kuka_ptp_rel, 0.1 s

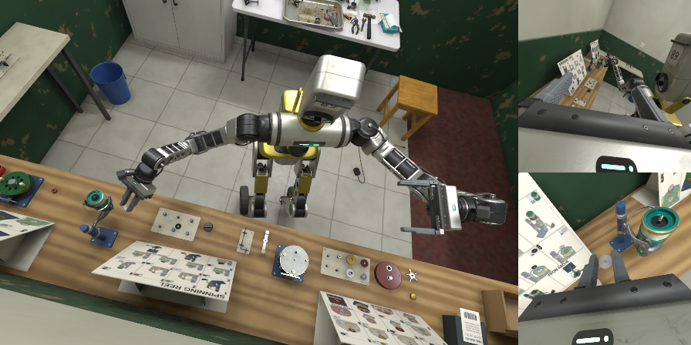R joints -18 39 64 115 -142 82 8, 297 -656 201, 59 -52 -62, -66 -75 0, 25. L joints 83 42 -26 81 -42 89 -21, 415 166 546, -11 -98 -15, -98 8 19, 110. Torso joints 361. Base. Camera 625 -291 1161, -44 11 -89, 4 99 11

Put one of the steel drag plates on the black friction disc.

R: PTP_REL {A1 0.47, A2 2.63, A3 1.19, A4 -3.68, A5 -0.28, A6 0.22, A7 -0.23}
R: GRIP(20.9)
